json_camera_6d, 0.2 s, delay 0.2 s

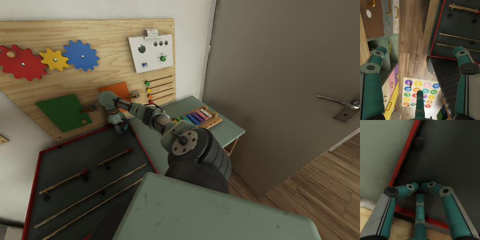R -376 66 782, -1 75 66, -82 38 -43, 8, tips 0 -12 146, 10 5 145, -11 7 146. L -564 257 159, 0 75 66, 27 -64 72, 142, tips 0 82 147, 71 -41 147, -71 -41 147. Base. Head -75 41. Camera 592, 0 -75 -66
{"right": {"position": [-0.376, 0.066, 0.782], "rotation": [0.572, 0.547, -0.611, -0.820, 0.376, -0.431], "gripper": 0.008, "thumb": [0.000, -0.012, 0.146], "index": [0.010, 0.005, 0.145], "middle": [-0.011, 0.007, 0.146]}, "left": {"position": [-0.564, 0.257, 0.159], "rotation": [-0.964, -0.179, 0.197, 0.266, -0.637, 0.723], "gripper": 0.142, "thumb": [0.000, 0.082, 0.147], "index": [0.071, -0.041, 0.147], "middle": [-0.071, -0.041, 0.147]}, "base": [0.000, 0.000, 0.000], "head": [-1.301, 0.723]}

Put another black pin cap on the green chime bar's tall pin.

{"right": {"position": [-0.357, 0.007, 0.736], "rotation": [0.572, 0.546, -0.613, -0.819, 0.343, -0.459], "gripper": 0.000, "thumb": [0.000, 0.002, 0.138], "index": [-0.009, -0.004, 0.134], "middle": [0.008, -0.005, 0.133]}, "left": {"position": [-0.564, 0.258, 0.159], "rotation": [-0.964, -0.178, 0.197, 0.266, -0.637, 0.723], "gripper": 0.142, "thumb": [0.000, 0.082, 0.147], "index": [0.071, -0.041, 0.147], "middle": [-0.071, -0.041, 0.147]}, "base": [0.000, 0.000, 0.000], "head": [-1.299, 0.724]}
